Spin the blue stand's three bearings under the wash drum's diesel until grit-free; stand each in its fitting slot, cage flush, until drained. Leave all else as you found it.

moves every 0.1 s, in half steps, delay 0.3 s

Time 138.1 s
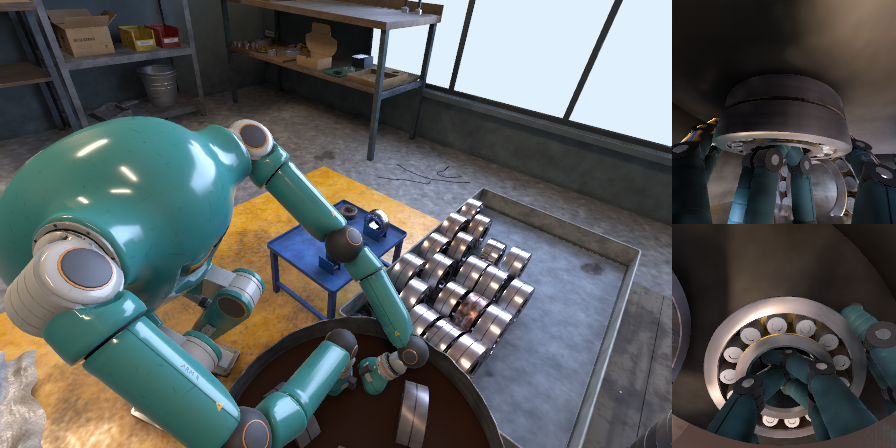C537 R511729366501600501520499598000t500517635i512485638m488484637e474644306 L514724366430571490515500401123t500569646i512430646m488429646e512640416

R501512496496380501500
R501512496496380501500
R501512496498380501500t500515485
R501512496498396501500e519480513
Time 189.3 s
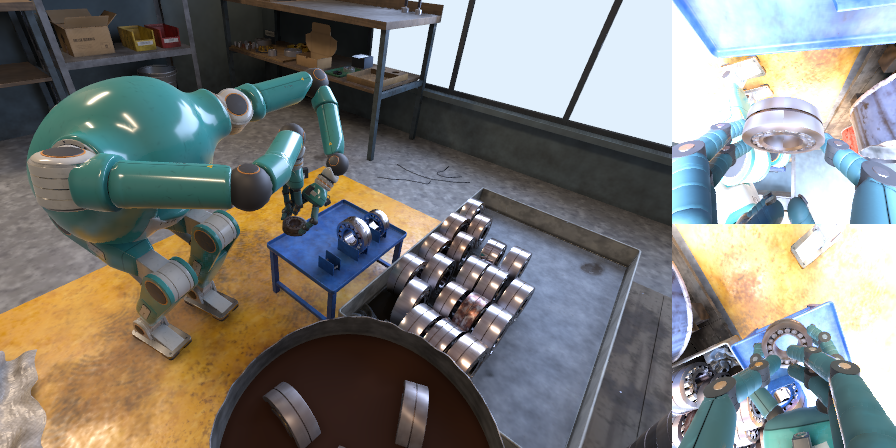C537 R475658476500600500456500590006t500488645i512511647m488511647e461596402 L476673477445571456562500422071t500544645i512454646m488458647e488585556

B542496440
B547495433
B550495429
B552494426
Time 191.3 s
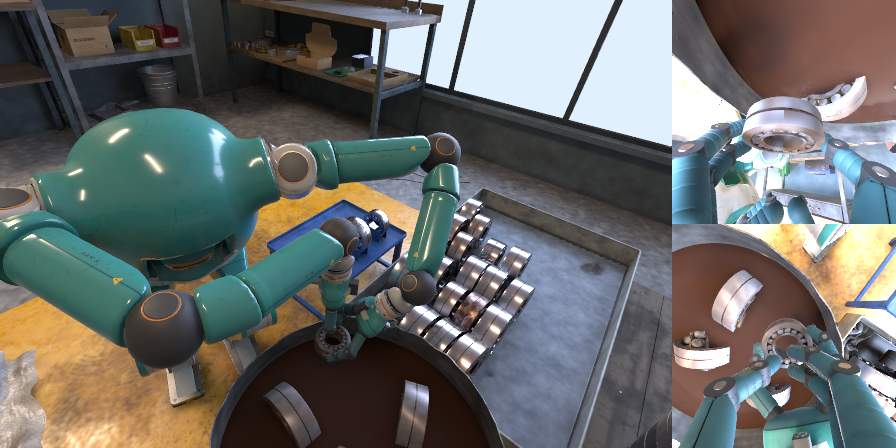C537 R506658371500600500514500599006t500488645i512511647m488511647e453596319 L507673371430571495507500400071t500544645i512455646m488458647e561585431

R498596503 L499582502500498500500
R499604502e495554516 L499590502
R499606502e496552519 L501590503
R500606500e494556522 L502590501
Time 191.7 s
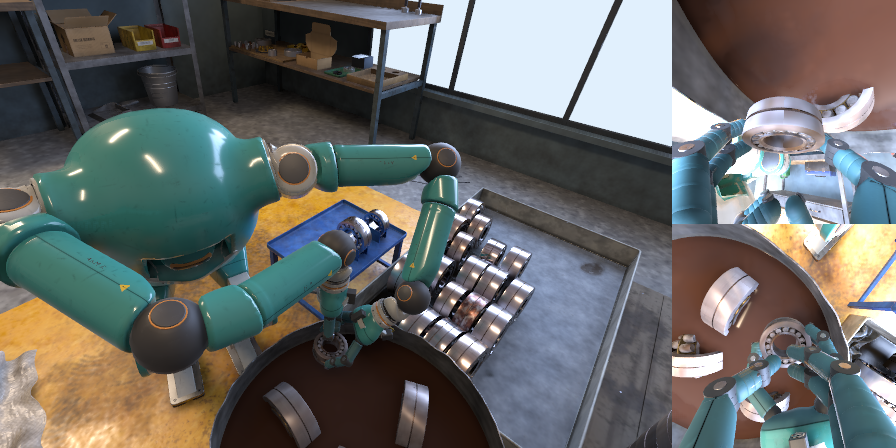C537 R505674373500600500514500599006t500488645i512511647m488511647e452605321 L506687372429571495507500400071t500544645i512455646m488458647e562595427

R500604500e492558525 L502588501
R500600500e490554529 L500582500
R500596500e490552533 L500576500
R501586498e490548533 L502566501
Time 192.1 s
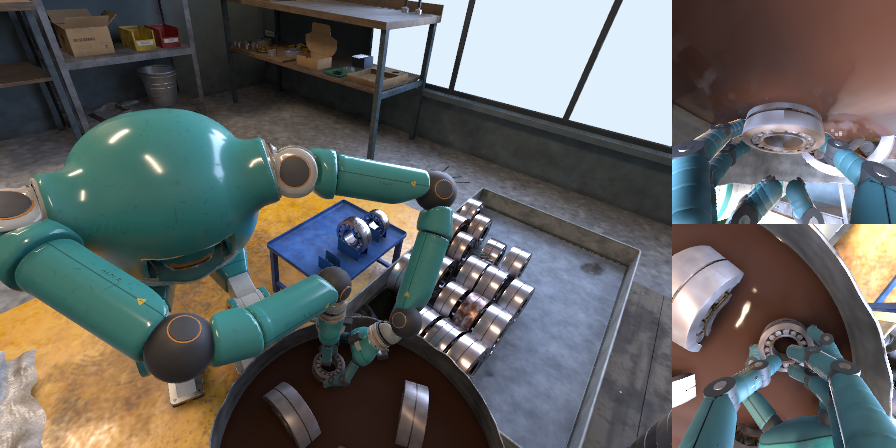C537 R505698373500600500514500599006t500488645i512511647m488511647e451618326 L506708372429570495507500400071t500544645i512455646m488458647e561610421

R500576500e492542534 L502554501
R500556500 L500536500
R500538500 L500522500
R500518500
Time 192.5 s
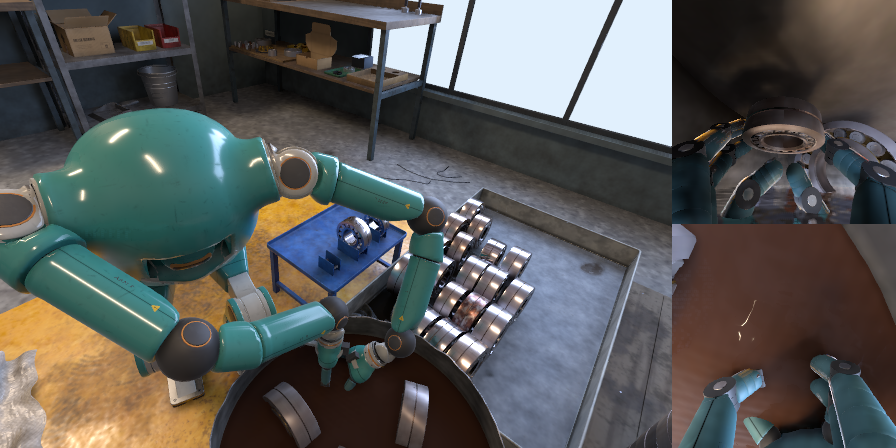C537 R505715373500600500514500599006t500488645i512511647m488511647e449628334 L506722372429570495507500400071t500544645i512455646m488458647e558622418

hold
hold
hold
hold
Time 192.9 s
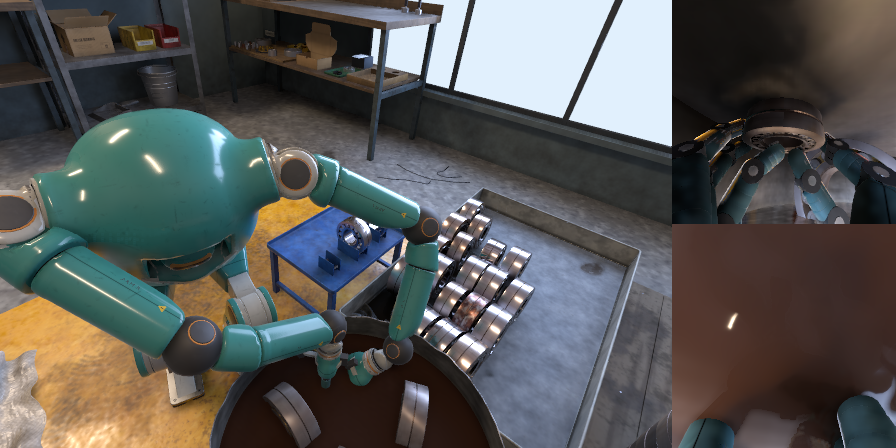C537 R505722373500600500513500599006t500488645i512511647m488511647e448631336 L505727372429571495507500400071t500544645i512455646m488458647e557624417

hold
L500498500
hold
hold
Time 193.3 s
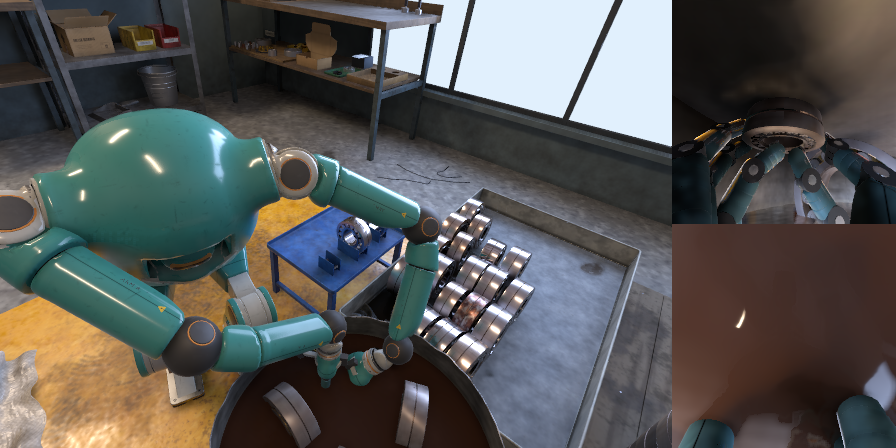C537 R505722373500600500513500599006t500488645i512511647m488511647e448631336 L505726372430571495508500400071t500544645i512455646m488458647e557624417

R500504500500520500500
R500508500500556500500
R500508500500582500500m500500499
R501508498500592500500 L498498499500500500500
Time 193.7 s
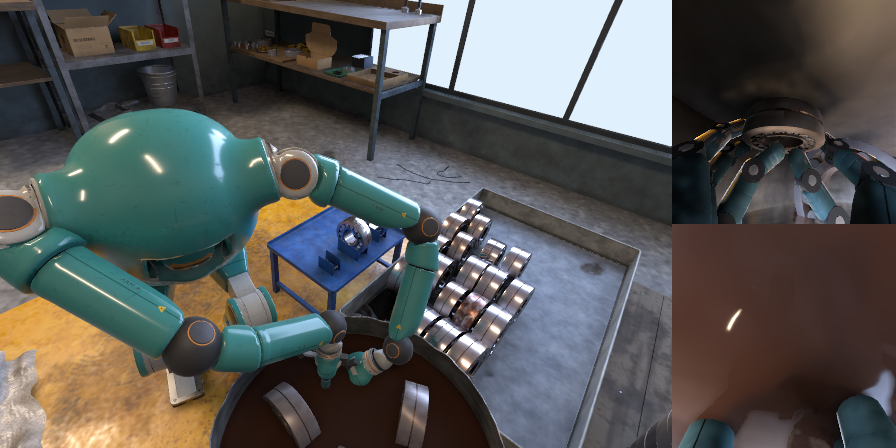C537 R505722373500600500515500599006t500488645i512511647m488511647e448631336 L505726372430571495508500400071t500544645i512455646m488458647e557624417

R500508500500592500500t500498501
R500506500500592500500t500497501
R500506500500592500500m500501501
R501508498500564500500i500503500
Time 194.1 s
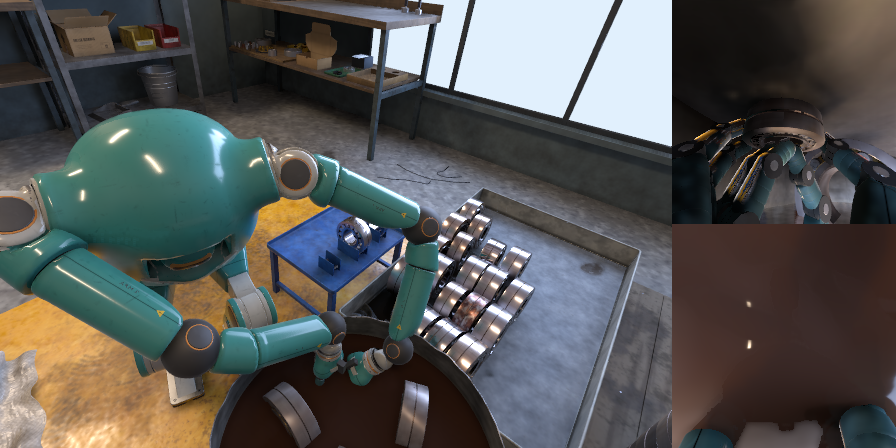C537 R505723373500600500574500567003t500490645i512509646m488510646e446635337 L505727372430571495507500400071t500544645i512455646m488458647e557625417

R499510497499494502500t500495502i500505501m500501501
R499510497499436502500i500507502
R499510497499414502500t500495502m500503502
R497508501499408502500t500494502i500506502m500506503
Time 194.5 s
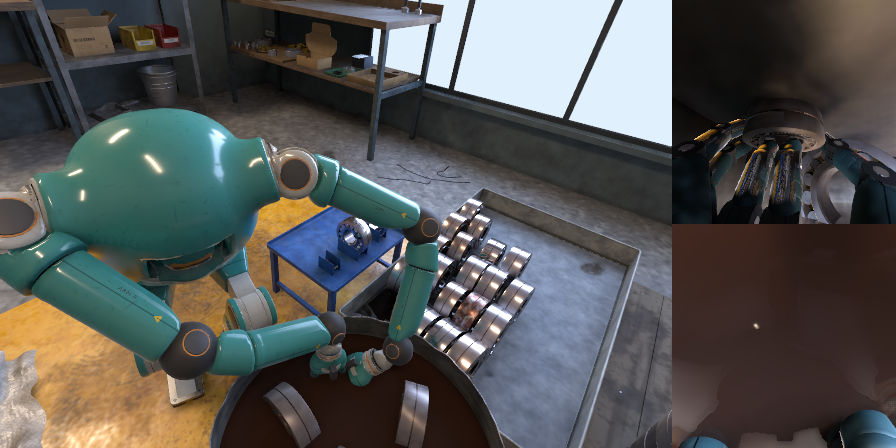C537 R505724373500600500593500537002t500490645i512508645m488509645e445637338 L505727372430571495507500400071t500544645i512455646m488458647e557625417

R497508501499406502500m500508504
R499508502500408500500t500491503m500509504
R499508502498408499500t500490503i500506502m500510504
R497510501497406501500i500507502m500511504
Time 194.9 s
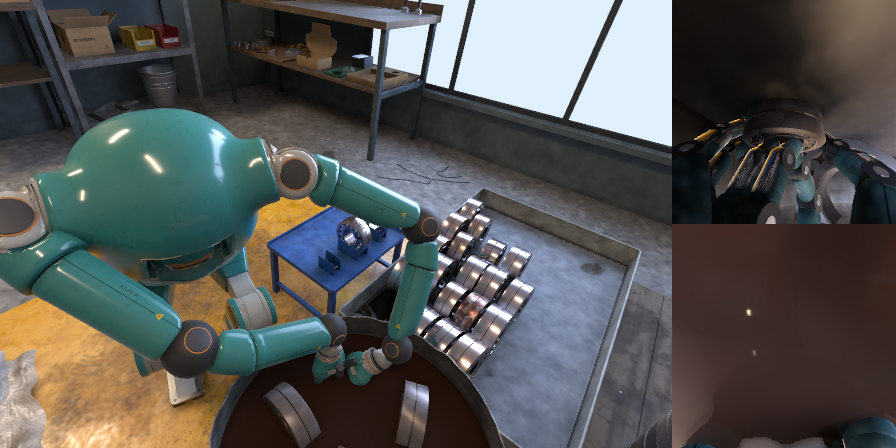C537 R505725373500600501551500586000t500492644i512509646m488506645e446636338 L505727372430571494508500400071t500544645i512455646m488458647e557624418

R497510501497406501500t500489504i500507503m500512505
R498510499497408501500t500489504i500508503m500514505
R497510498499408502500t500488504i500509503m500515505
R497510498499408502500m500516506
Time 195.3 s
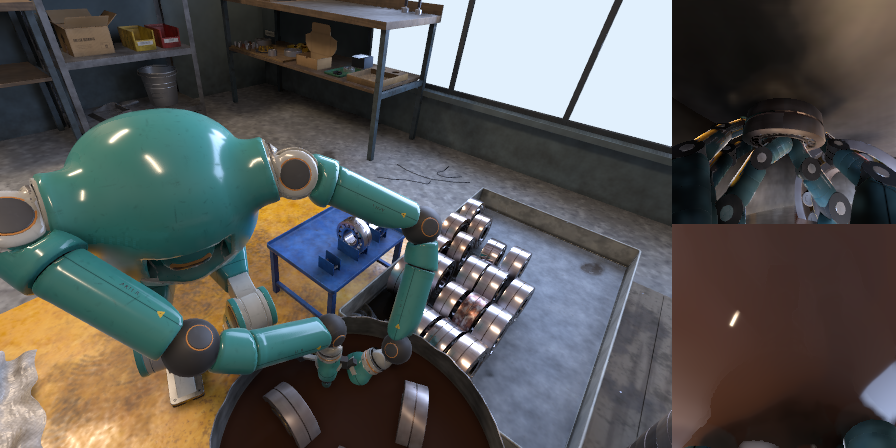C537 R506725373501600501486500599000t500491644i512509645m488505644e447634338 L505727372430571494508500400071t500544645i512455646m488458647e557625417

R497510498497408501500t500487504i500510504m500517506
R497512498497416501500t500486504m500518506
R495512497497474501500i500511504m500519505
R496512495499544502500t500486504
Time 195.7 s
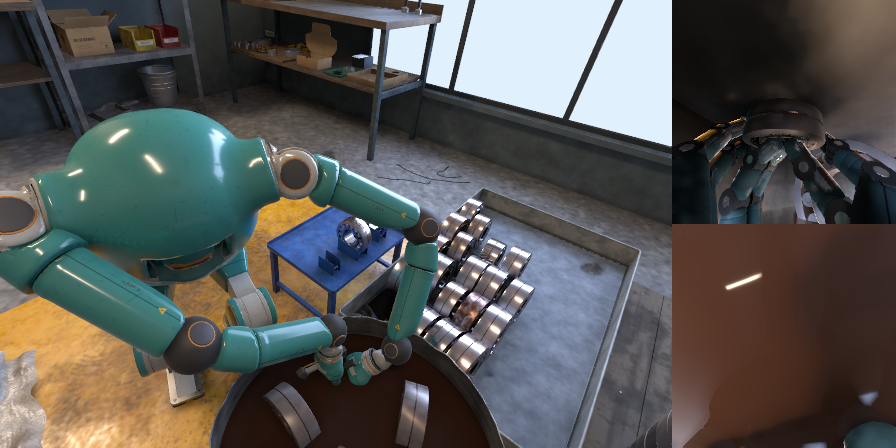C537 R506725373500600501433500574000t500491644i512509645m488506645e448633339 L505727372430571494508500400071t500544645i512455646m488458647e557625417

R496512495499580502500t500485504i500513504m500520505
R496512495500590500500m500520505
R497512498502592501500t500483505i500514504m500519505
R497512498502592501500 L503494499
